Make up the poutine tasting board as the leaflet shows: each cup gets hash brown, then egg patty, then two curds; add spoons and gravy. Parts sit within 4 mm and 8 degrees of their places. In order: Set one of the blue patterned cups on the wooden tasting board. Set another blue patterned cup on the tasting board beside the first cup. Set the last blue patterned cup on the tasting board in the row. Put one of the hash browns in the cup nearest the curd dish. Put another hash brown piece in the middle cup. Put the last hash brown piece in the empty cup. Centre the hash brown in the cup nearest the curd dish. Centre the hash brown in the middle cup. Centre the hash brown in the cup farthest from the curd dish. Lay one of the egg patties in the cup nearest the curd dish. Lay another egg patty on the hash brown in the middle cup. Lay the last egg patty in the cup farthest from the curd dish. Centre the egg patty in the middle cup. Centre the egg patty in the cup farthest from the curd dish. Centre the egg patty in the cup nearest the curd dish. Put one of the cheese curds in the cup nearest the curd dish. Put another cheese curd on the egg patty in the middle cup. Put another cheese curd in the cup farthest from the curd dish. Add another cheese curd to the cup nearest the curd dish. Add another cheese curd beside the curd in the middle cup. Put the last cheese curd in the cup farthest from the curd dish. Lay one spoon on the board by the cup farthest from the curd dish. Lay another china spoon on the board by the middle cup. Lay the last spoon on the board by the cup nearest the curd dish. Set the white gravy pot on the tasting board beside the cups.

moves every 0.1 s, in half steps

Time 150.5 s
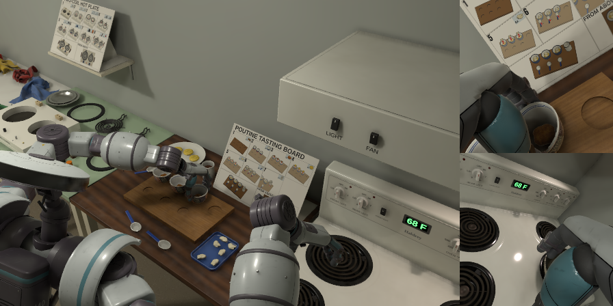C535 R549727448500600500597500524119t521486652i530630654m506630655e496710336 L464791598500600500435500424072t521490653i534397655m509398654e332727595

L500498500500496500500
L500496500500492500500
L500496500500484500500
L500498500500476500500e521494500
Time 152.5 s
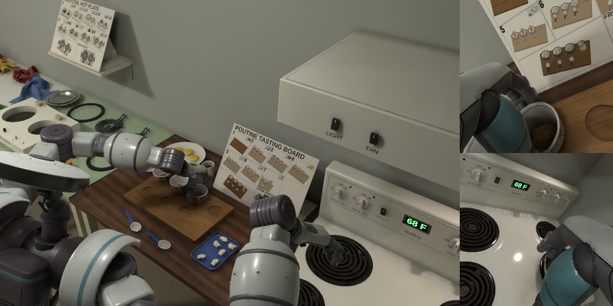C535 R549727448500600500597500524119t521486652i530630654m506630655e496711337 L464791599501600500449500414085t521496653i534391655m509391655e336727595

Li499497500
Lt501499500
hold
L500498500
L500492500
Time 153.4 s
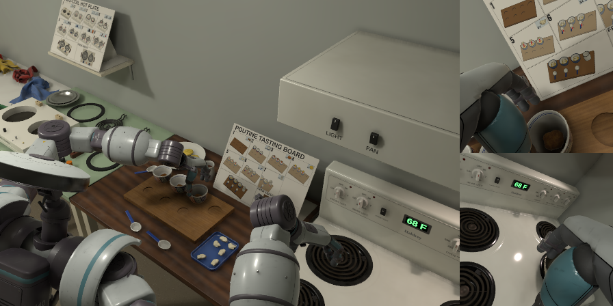C535 R549726448500600500597500524119t521486652i530630654m506630655e496711336 L463780599501600500449500414092t522498653i533386655m509387655e335723595

L467424539500506500500e461460501
L447436561500510500500e432472501
L431446578500514500500e414478498
L426456584498514501500e417484495
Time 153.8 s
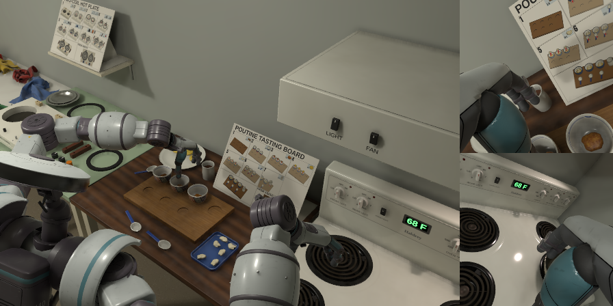C535 R549726448500600500597500524119t521486652i530630654m506630655e496711336 L451767612500600500442500419092t522498653i533386655m509387655e322716595

L431464578498512501500e423492493
L442470567500512500500e438496493
L458478548500508500500e457494494
L474486533500506500500
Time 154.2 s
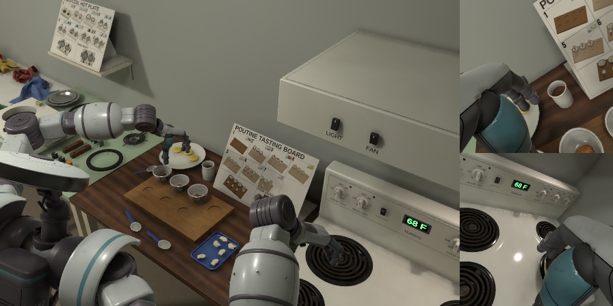C535 R549726448500600500597500524119t521486652i530630654m506630655e496711336 L440761625500600500436500423092t522498653i533386655m509387655e309714593

L488492516
hold
L500500500
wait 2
Lt500501500i499498500m500506499
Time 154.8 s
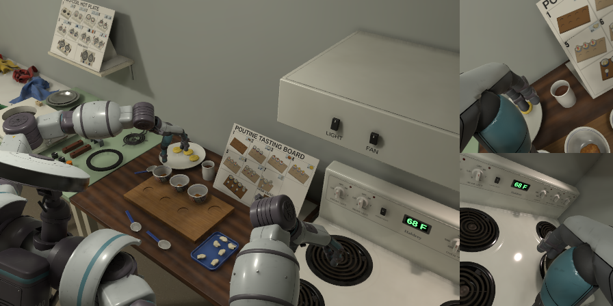C535 R549727448500600500597500524119t521486652i530630654m506630655e496711336 L439761626500600500435500424092t522498653i533386655m509387655e307714593

Lt500506500i495493500m498527490
Lt500512499i492488499m498553464
Lt500513499i490488498m500550446
Lt500510499i493492498m501530455
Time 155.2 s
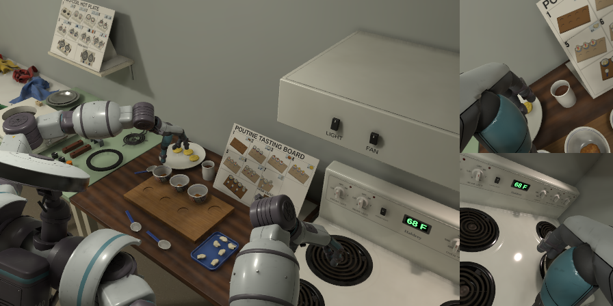C535 R549727448500600500597500524119t521486652i530630654m506630655e496711336 L439761626500600500435500424083t522509653i526374654m507437622e307714593

Li497497499m501509477
Li499499500m501503491
Li499500500m500501494
L499502502t500493501i499501500m500500495
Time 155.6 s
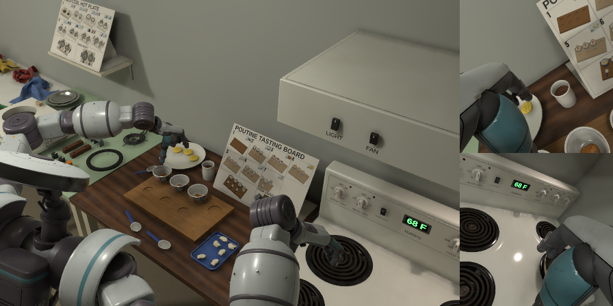C535 R549727448500600500597500524119t521486652i530630654m506630655e496711336 L439761626500600500435500424085t522514652i522371653m508446596e307714593

L496512514499500498500t499490501i499504501
L491528528497500497500t500490501i500507501
L485548548494500493500i500509501
L479564564493500492500t500496501i500507502m500500499
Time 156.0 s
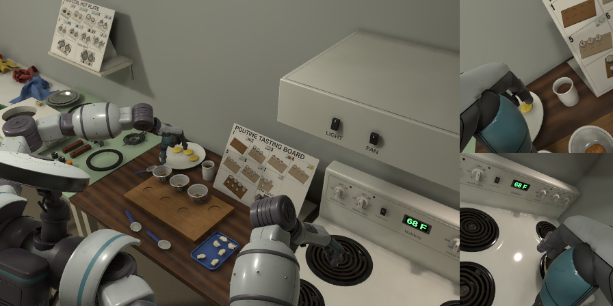C535 R549727448500600500597500524119t521486652i530630654m506630655e496711336 L438765630501600498435500424072t522504653i522377654m508446593e305718593

L476572574493500492500t500499500i500502500e480542497
L478568569495500491500i500501500e487536498
L484552553496498493500i500501499
L489534534m500500501
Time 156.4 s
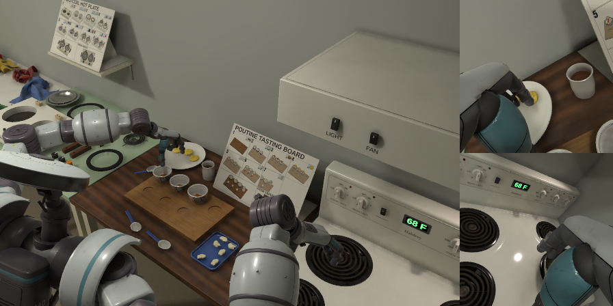C535 R549726448500600500597500524119t521486652i530630654m506630655e496711336 L433780646508599493435499424067t522502653i522382655m508446592e303726593

L494516516499500498500
hold
hold
hold
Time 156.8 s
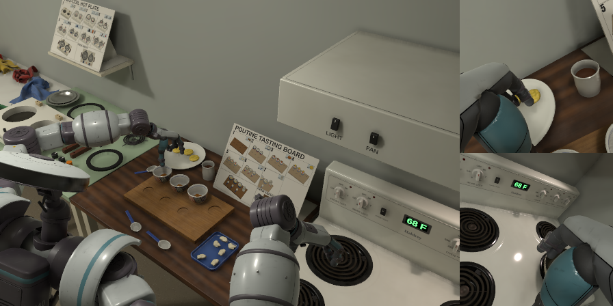C535 R549726448500600500597500524119t521486652i530630654m506630655e496711336 L433782648509599492435500424067t522502653i522382654m508446593e303727592

L498512499
L498524499502498499500
L498532499
L498534501
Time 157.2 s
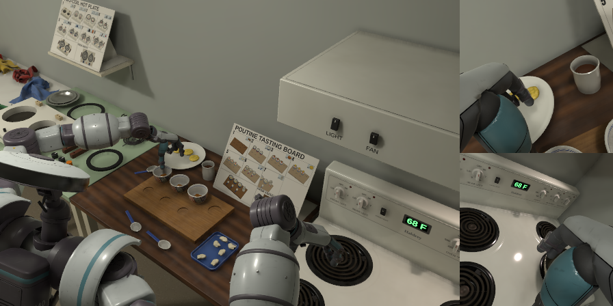C535 R549727448500600500597500524119t521486652i530630654m506630655e496711336 L432786647509599493436501423067t522502653i522382654m508446593e302729592

L500532500
L500526500
L500514500
L500506500
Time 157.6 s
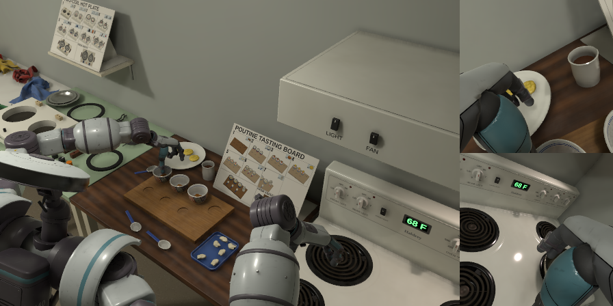C535 R549727448500600500597500524119t521486652i530630654m506630655e496711336 L432791647509599493436500423067t522502653i522382654m508446593e302732592

hold
hold
L500502500
hold
L500504500
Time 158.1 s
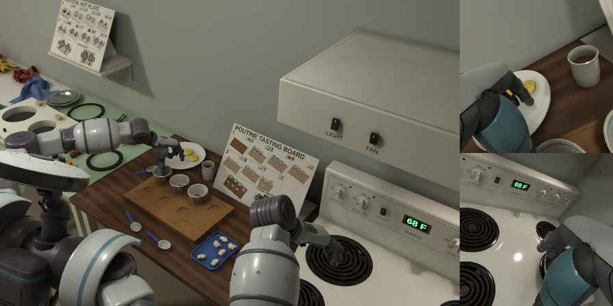C535 R549727448500600500597500524119t521486652i530630654m506630655e496711336 L432792647509599493436501423067t522502653i522382654m508446593e302733592

L500504500
L500504500e500494500
L500504500
L500504500
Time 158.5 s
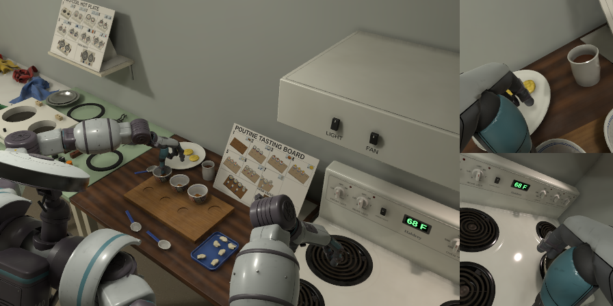C535 R549726448500600500597500524119t521486652i530630654m506630655e496711336 L432792648509599494436501423067t522502653i522382654m508446593e302732592

hold
L500504500
L500504500
L500500500
